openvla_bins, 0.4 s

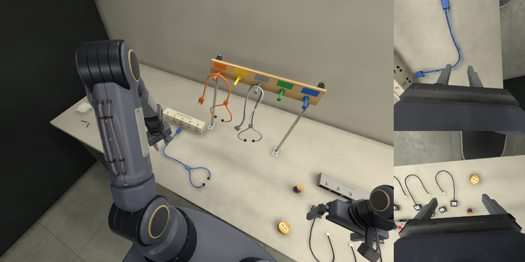R 404 286 517, 0 62 79, -89 -37 29, 110. L -168 69 819, 1 61 79, -78 50 -38, 40. Base. Camera 770, 0 -61 -79

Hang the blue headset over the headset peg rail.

128 128 128 128 128 128 255 128 134 132 127 125 124 93 128 128 128
